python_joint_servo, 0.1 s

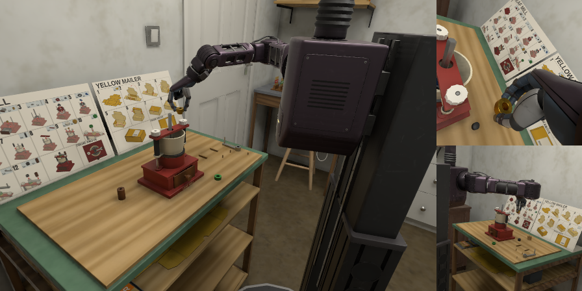R joints 92 77 -96 124 64 -58 44, 460 -254 236, 0 0 -100, 98 20 0, 21, tips 12 21 104, 20 54 105, 5 53 105, -9 35 47, -18 35 43. Torso joints 719. Base. Camera 150 594 523, 17 -89 -43, -98 -21 5
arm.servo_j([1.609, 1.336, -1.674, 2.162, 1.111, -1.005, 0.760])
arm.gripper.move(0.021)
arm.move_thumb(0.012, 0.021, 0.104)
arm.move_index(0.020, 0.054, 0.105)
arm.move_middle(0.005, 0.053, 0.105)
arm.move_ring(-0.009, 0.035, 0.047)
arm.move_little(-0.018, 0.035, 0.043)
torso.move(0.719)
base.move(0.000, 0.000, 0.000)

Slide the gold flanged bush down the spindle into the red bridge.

arm.servo_j([1.670, 1.201, -1.631, 2.239, 1.099, -1.169, 0.966])
arm.gripper.move(0.006)
arm.move_thumb(0.014, 0.033, 0.101)
arm.move_index(0.019, 0.047, 0.103)
arm.move_middle(0.005, 0.047, 0.103)
arm.move_little(-0.018, 0.034, 0.043)
torso.move(0.721)
